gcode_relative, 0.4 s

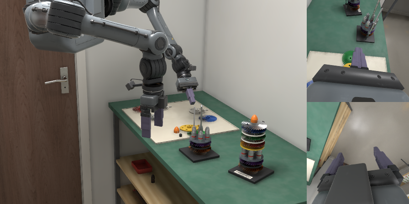R 464 -266 309, 0 0 -100, 0 -100 0, 94. L 384 414 174, 50 -57 -65, -75 -66 0, 0. Base. Camera 1003 -1564 893, -36 87 -33, 92 38 0

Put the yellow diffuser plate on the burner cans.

T2 G91 G1 X-7.4 Y12.2 Z-12.0 A0.1 B0.1 C-3.0 S34.0
